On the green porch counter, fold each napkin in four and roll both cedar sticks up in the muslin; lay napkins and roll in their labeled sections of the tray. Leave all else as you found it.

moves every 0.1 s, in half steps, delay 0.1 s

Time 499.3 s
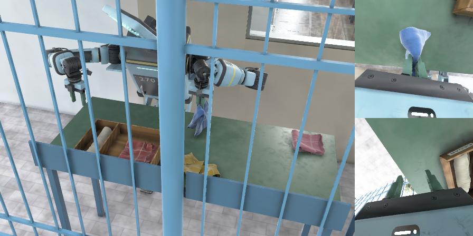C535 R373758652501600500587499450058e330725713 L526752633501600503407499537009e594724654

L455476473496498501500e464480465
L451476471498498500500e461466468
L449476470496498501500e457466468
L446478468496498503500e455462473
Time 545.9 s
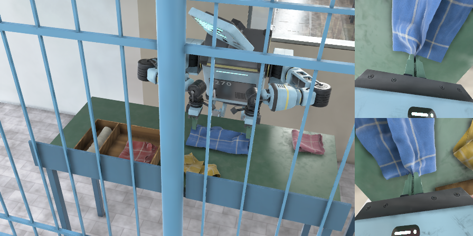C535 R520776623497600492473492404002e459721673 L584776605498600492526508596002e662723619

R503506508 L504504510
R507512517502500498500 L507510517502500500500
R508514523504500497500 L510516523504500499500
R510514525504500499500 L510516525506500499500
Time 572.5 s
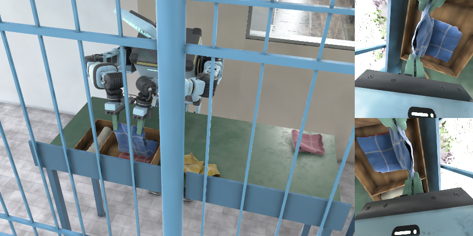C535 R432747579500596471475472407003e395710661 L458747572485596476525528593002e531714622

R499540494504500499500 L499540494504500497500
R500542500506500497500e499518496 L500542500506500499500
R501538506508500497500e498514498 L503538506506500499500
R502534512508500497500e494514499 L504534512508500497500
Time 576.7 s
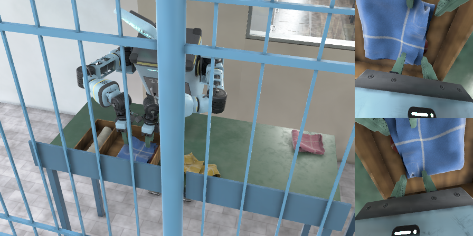C535 R440780605508600498473500404048e384726663 L466780598492600502526500596047e543733619

R502500510 L502500510
R501500506 L501500506
hold
hold
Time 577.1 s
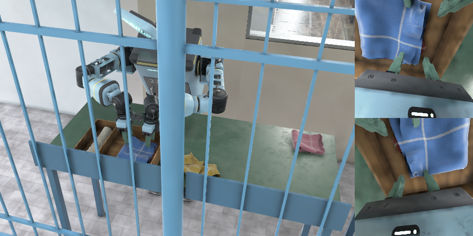C535 R441780606508600497473500404050e383726664 L466780599492600502526500596050e544733619

R500490500 L500490500
R500480500 L500478500e500482500
R500470500 L500470500
R500468500 L500470500
R500470500 L500472500
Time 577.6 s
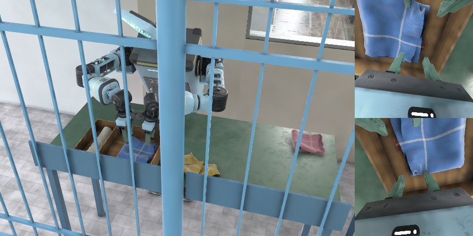C535 R441777606508600498473500404050e383725664 L466776599492600502526500596050e544730619

R500476500 L500476500
L500486500
R500496500
R500500500
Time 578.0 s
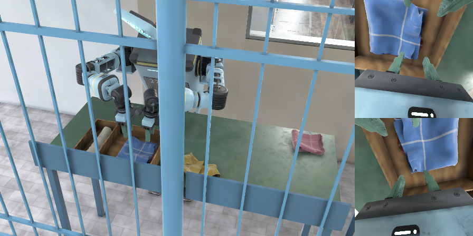C535 R441772606508600498473500404050e383723664 L466772599492600502526500596050e544728619

hold
hold
R501506492 L501506496
R501514484 L502514490
R503520481498500502500 L504520485498500500500
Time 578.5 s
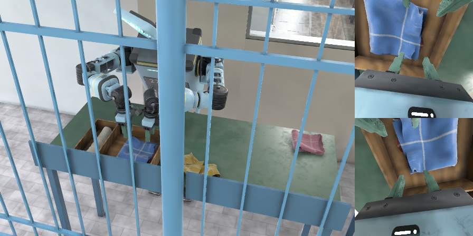C535 R441772605508600498473500404050e384723663 L467772599492600502526500596050e544728619

R503522483 L502522488
R502526488 L503524491498502500500
R499528492498500500500e500508500 L501528496498502500500
R499528496e500504500 L500528498498500500500
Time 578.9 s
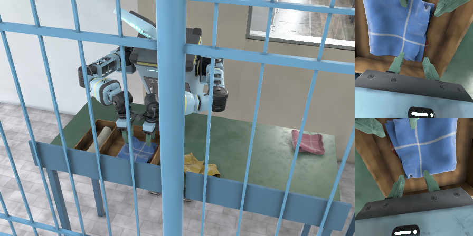C535 R441778602507600497473499404050e386725662 L467777596492600501527501596050e544730619

R500526500e498510500 L500528500
R500526500 L500526500
R500524500 L500524500
R500512500
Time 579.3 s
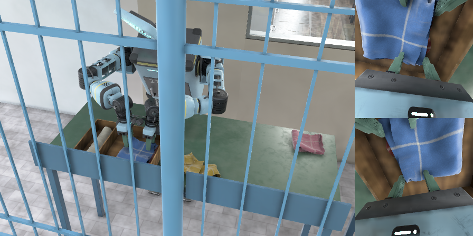C535 R441783602507600496473498404050e386727662 L467783596492600500527502596050e545734619

L500504500
R500500500
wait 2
R500502500
L500502500
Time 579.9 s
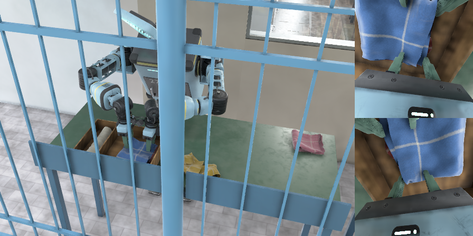C535 R441784602507600496473498404050e386728662 L467784596492600500527502596050e545734619

R500504500
R500504500 L500504500
R500504500
L500504500
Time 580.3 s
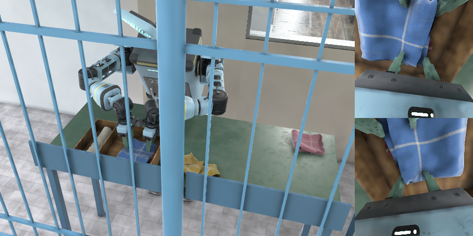C535 R441785602507600496473498404050e386729662 L467785596492600500527502596050e545735619

R500504500
L500504500
R500504500
R500504500 L500504500
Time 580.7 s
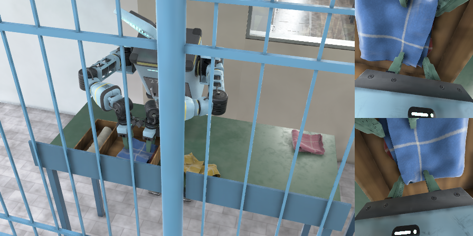C535 R441785602507600496473498404050e386729662 L467785596492600500527502596050e545735619

L498504500
hold
L500502500
hold
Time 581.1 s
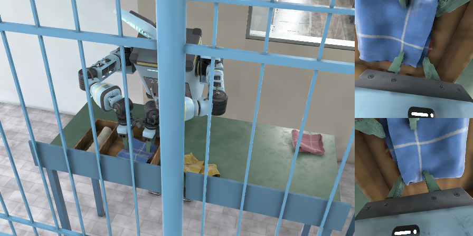C535 R441786602507600496473498404050e386729662 L467786596492600500527502596050e545735619

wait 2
R500502500500500500495 L500500502500500500494
R502502502
R503502504500500500495 L501502504500500500497
L501502504
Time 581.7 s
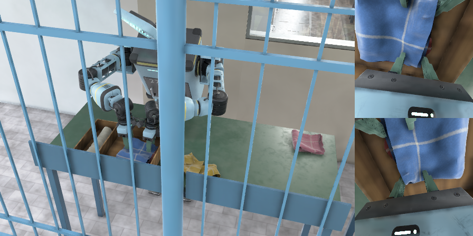C535 R442786602507600496473498404045e386729662 L467786597492600500527502596044e545736619

R501500504500500500497 L501502504500500500495
R501500504 L503502504
R501502504500500500496 L503502506500500500496
R501502504 L501502506
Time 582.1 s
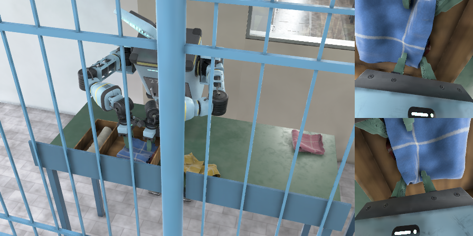C535 R442786603507600496473498404039e386729662 L467787598492600500527502596036e545736619

L501502504
hold
hold
hold
hold
